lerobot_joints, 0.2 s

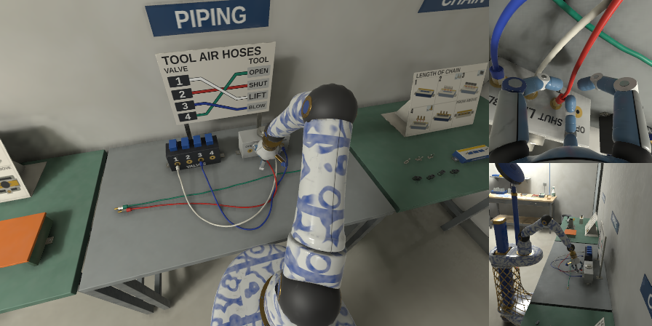R joints 26 45 17 101 -26 17 -82, 608 -108 884, 34 -1 -94, 0 100 -1, 25, tips 0 -21 132, 18 10 132, -18 10 132. Torso joints 585. Base. Camera 15 132 1605, 63 -16 -76, -25 -97 0
{"j1.pos": 25.5, "j2.pos": 44.8, "j3.pos": 16.8, "j4.pos": 101.5, "j5.pos": -25.7, "j6.pos": 16.6, "j7.pos": -82.0, "grip.pos": 18, "thumb_x.pos": 0.0, "thumb_y.pos": -21.3, "thumb_z.pos": 132.3, "index_x.pos": 17.7, "index_y.pos": 9.9, "index_z.pos": 132.2, "middle_x.pos": -17.7, "middle_y.pos": 10.2, "middle_z.pos": 132.3, "t1.pos": 584.5, "forward.pos": 0.0, "left.pos": 0.0, "turn_left.pos": 0.0}

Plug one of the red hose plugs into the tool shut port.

{"j1.pos": 26.0, "j2.pos": 43.4, "j3.pos": 16.9, "j4.pos": 103.6, "j5.pos": -25.8, "j6.pos": 15.9, "j7.pos": -82.0, "grip.pos": 20, "thumb_x.pos": 0.0, "thumb_y.pos": -22.6, "thumb_z.pos": 132.6, "index_x.pos": 19.6, "index_y.pos": 10.8, "index_z.pos": 132.6, "middle_x.pos": -18.9, "middle_y.pos": 10.6, "middle_z.pos": 132.7, "t1.pos": 584.6, "forward.pos": 0.0, "left.pos": 0.0, "turn_left.pos": 0.0}
